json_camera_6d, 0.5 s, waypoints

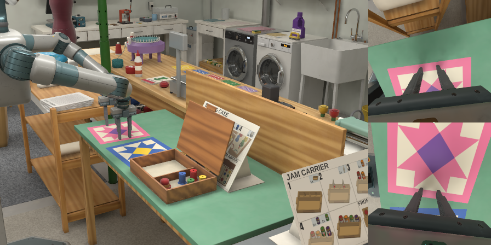R -319 75 2464, 0 94 34, 89 -15 42, 45. L -420 3 2664, 0 94 34, 90 -15 41, 45. Base. Camera 913, 0 -94 -34
{"right": {"position": [-0.319, 0.075, 2.464], "rotation": [-0.447, -0.300, 0.843, 0.895, -0.154, 0.419], "gripper": 0.045}, "left": {"position": [-0.420, 0.003, 2.664], "rotation": [-0.440, -0.304, 0.845, 0.898, -0.152, 0.413], "gripper": 0.045}, "base": [0.000, 0.000, 0.000]}

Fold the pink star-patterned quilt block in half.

{"right": {"position": [-0.319, 0.078, 2.465], "rotation": [-0.447, -0.299, 0.843, 0.895, -0.153, 0.419], "gripper": 0.025}, "left": {"position": [-0.421, 0.006, 2.665], "rotation": [-0.440, -0.303, 0.845, 0.898, -0.151, 0.414], "gripper": 0.025}, "base": [0.000, 0.000, 0.000]}
